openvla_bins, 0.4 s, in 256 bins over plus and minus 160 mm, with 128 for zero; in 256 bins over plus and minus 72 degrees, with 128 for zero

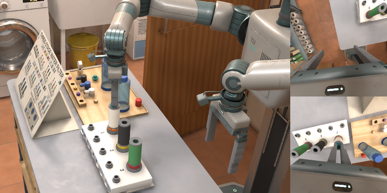R -116 16 1594, -6 82 57, -5 -57 82, 14. L 218 161 1207, -6 82 57, -34 -55 76, 128. Base. Camera 1110, 6 -82 -57

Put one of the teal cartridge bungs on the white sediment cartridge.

128 133 132 128 128 128 0 128 128 128 128 128 128 255 128 128 128
